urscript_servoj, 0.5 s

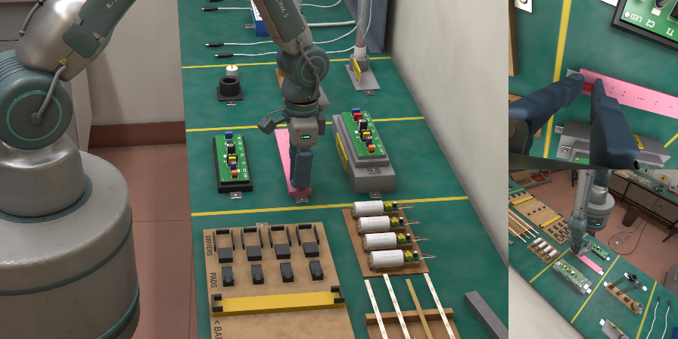R joints 18 42 112 0 26 21, 506 -159 828, -1 0 -100, 64 77 0, 17. Torso joints 196. Camera -552 -1065 1734, 60 59 -54, 69 -72 0
servoj([0.3224, 0.7329, 1.9576, 0.0028, 0.4553, 0.3690])
rq_move(208)
set_torso([0.196])

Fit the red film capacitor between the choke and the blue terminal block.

servoj([0.2029, 0.6210, 2.0212, -0.0010, 0.5053, 0.0288])
rq_move(227)
